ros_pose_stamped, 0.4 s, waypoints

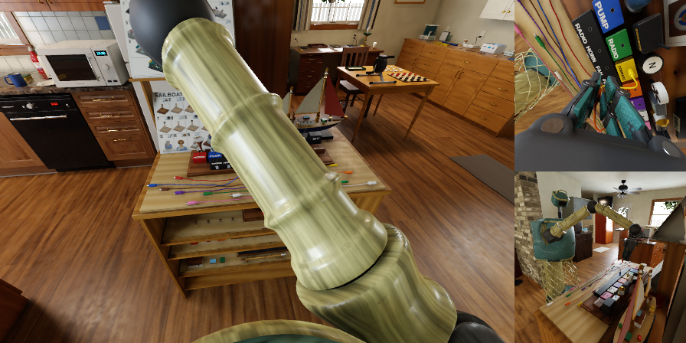R 846 -341 190, -21 -4 -98, 45 -89 -6, 11. Base. Head -29 39. Camera 125 -43 619, 67 -38 -64, -49 -87 0
pose: {position: {x: 0.8463, y: -0.3414, z: 0.1901}, orientation: {x: -0.966, y: -0.234, z: 0.107, w: 0.006}}
gripper: {position: 0.0108}
base: {forward: 0.0000, left: 0.0000, turn_left: 0.000}
head: {pan: -0.514, tilt: 0.689}

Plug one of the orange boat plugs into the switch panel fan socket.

pose: {position: {x: 0.8553, y: -0.3454, z: 0.1644}, orientation: {x: -0.964, y: -0.195, z: 0.175, w: -0.034}}
gripper: {position: 0.0000}
base: {forward: 0.0001, left: 0.0000, turn_left: 0.000}
